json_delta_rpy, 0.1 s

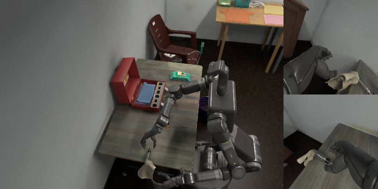R 465 272 802, -15 44 -89, 99 15 -9, 53, tips 15 14 124, 21 81 126, 4 82 125, -12 81 122, -28 83 109. L 373 467 744, 88 -37 -31, -39 -92 0, 53, tips 15 -13 125, 21 -81 126, 4 -81 126, -12 -81 122, -28 -85 110. Base. Camera 248 1167 2257, 19 -68 -71, -97 -23 -4

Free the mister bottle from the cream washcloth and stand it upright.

{"right": {"position": {"x": 0.3, "y": 1.9, "z": -2.2}, "rotation": {"roll": -0.1, "pitch": -0.5, "yaw": -0.5}, "grip": 0.47, "thumb": {"thumb_x": 0.3, "thumb_y": 7.6, "thumb_z": 0.1}, "index": {"index_x": 0.0, "index_y": -3.3, "index_z": 0.0}, "middle": {"middle_x": 0.0, "middle_y": -1.5, "middle_z": 0.0}}, "left": {"position": {"x": 2.0, "y": -0.2, "z": -0.9}, "rotation": {"roll": 0.0, "pitch": 0.0, "yaw": -1.5}, "grip": 0.66}}
